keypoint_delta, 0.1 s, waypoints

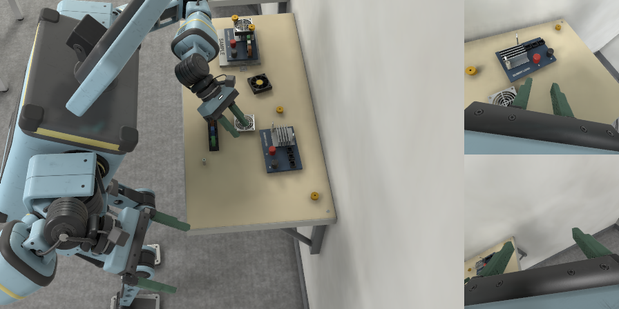R -129 930 421, 86 51 -9, -17 13 -98, 110. L -11 1190 924, 59 69 -41, -57 0 -82, 36. Base. Camera 1272, -2 82 57, 100 3 0

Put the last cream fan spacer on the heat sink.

R499499500500501500500501500 L496498502486502491493503485 B500500500
